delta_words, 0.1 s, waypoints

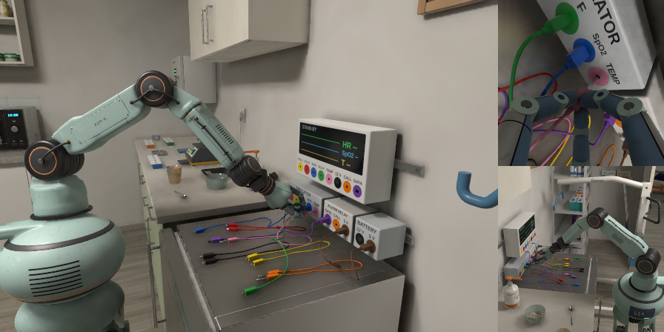R 171 398 975, 73 62 29, 61 -40 -68, 8, tips 0 -14 146, 7 4 144, -12 8 146. Base. Camera 483, 0 24 97, 100 0 0

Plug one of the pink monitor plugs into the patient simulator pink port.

R right 4 tipnear 1 tipleft 1 close 8t500504498i500500500m503495498 B500500500
